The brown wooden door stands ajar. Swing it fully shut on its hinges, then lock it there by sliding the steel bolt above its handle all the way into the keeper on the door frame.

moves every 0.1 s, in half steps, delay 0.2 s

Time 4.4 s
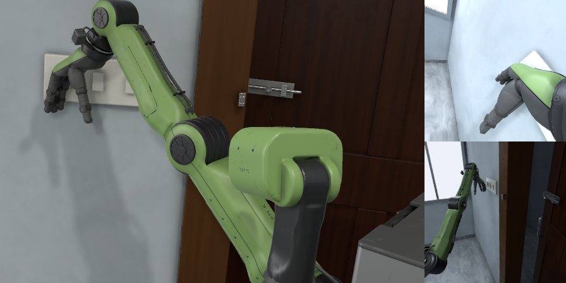C513 R434549512500600500420500560096t515488623i521606624m504606625r487607622e501550472

hold
R500502500
R500508500e500508500
R500518500e502516499
R500528500e502526499
R500536500e498538501
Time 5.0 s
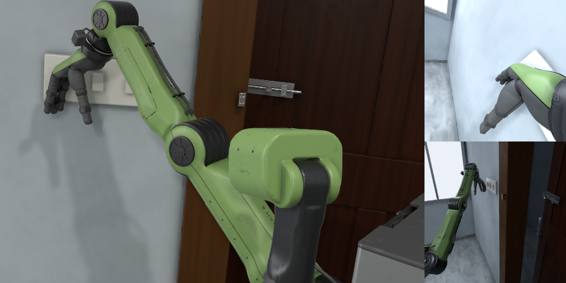C513 R434550512500600500420500560096t515488623i521606624m504606625r487607622e500551472

R500546500e490554507
R502554499e482572513
R502558499e477582517
R502554499e487566510
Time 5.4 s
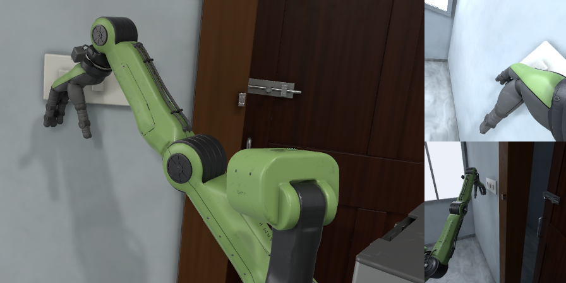C513 R434558512500600500420500560096t515488623i521606624m504606625r487607622e500558472

R502550499e495554504
R502548499e497552502
R500550500e498550501
R500548500e502544499
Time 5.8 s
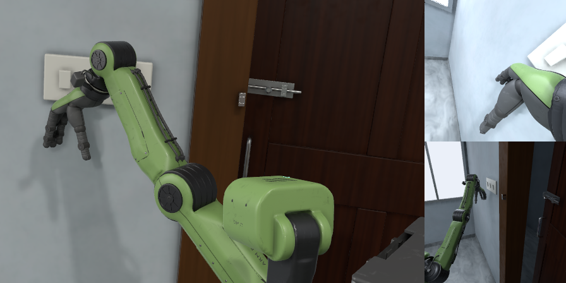C513 R434570512500600500420500560096t515488623i521606624m504606625r487607622e497576475

R500546497e503542498
R500546497e502544499
R500548500e500546500
R500548500e500546500
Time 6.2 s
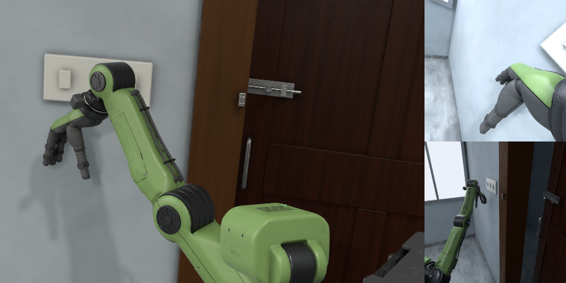C513 R434579512500600500420500560096t515488623i521606624m504606625r487607622e497583475

R500548500e500546500
R500552500e494556505
R500552500e495554504
R500550500e500546500
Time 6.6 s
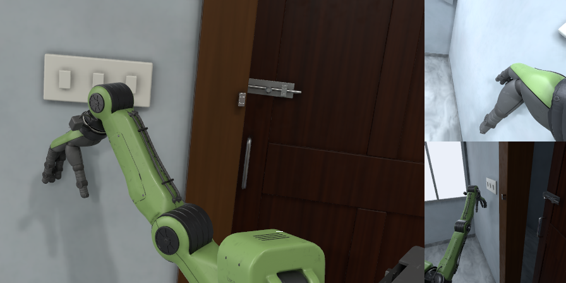C513 R434589512500600500420500560096t515488623i521606624m504606625r487607622e497592474

R502548499e500546500
R500548497e498550501
R500550500e498548501
R500548500e500548500
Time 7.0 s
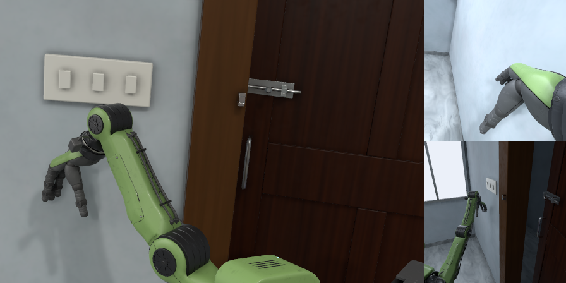C513 R434600512500600499420500560096t515488623i521606624m504606625r487607622e497606475

R502546499e502544499
R500546500e503540498
R500546500e508534494
R500540500e519516486
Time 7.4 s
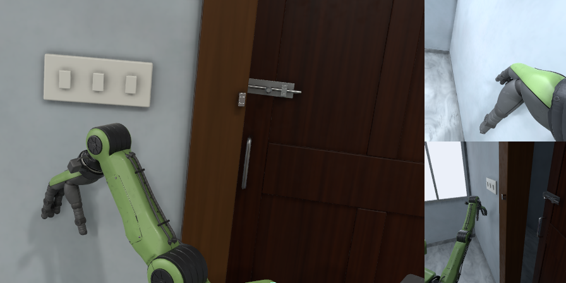C513 R434610512500600499420500560096t515488623i521606624m504606625r487607622e497615475

R500532500e524506482
R500522497e516506488
R499512498e505510496
Re500506500
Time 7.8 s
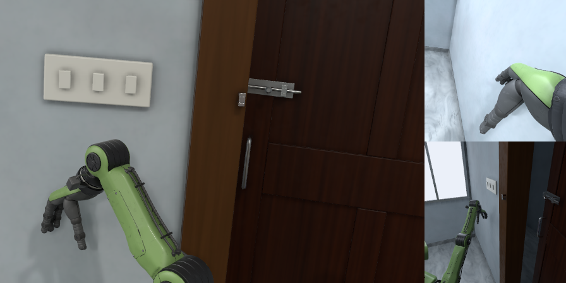C513 R434617512500600500420500560096t515488623i521606624m504606625r487607622e501618472

hold
hold
hold
R506480498502502506500t500506501i500494501m500493500r500493500
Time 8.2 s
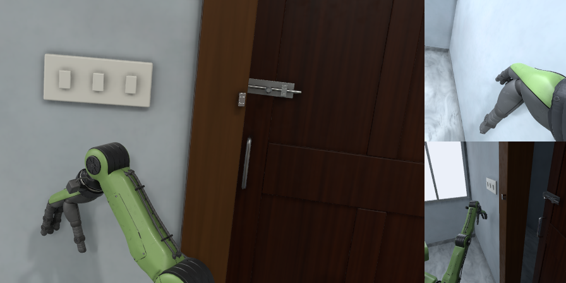C513 R434618512500600500420500560096t515488623i521606624m504606625r487607622e501619472

R515454496505502514500t500512501i500488501m500488500r500488500
R525428494510504520500t500512501i500486501m500488500r500488500
R531418492511506524500t500512500i500489500m500488500r500488500
R540412490513506530500t500512500i500489500m500488500r500488500
R547414493513508535500t500512500i500489500m500488500r500488500
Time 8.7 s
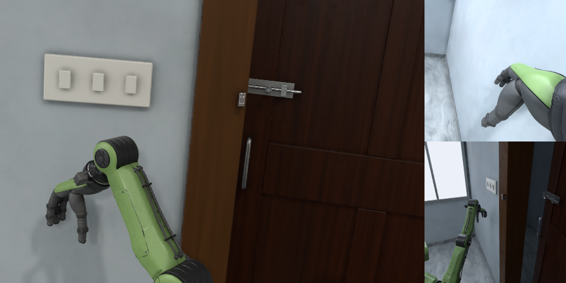C513 R436610511492600504422491561081t515499624i521593626m504595625r488595622e500619473

R550424500513508535500t500512500i500489500m500488500r500488500
R554430505512510533500t500511500i500489500m500488500r500488500
R554442510512510533500t500509500i500495500m500495500r500495500
R555450514513510535500t500502500i500495500m500495500r500496500
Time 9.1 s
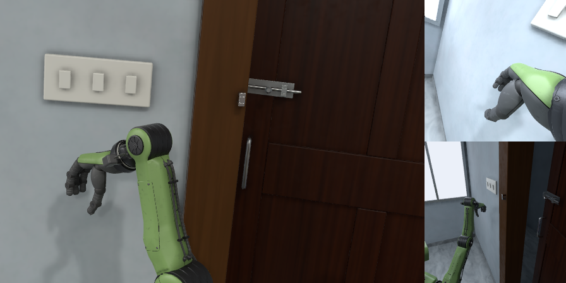C513 R444592510470594514430468563052t515513624i521579626m504580625r488580622e500622476

R558458514513510535500t500502500i500498500
R561462515511512534500t500506499i500494499m500497499
R566468516511512534500t500502500i500499500m500499500
R569472516511514534500i500501500
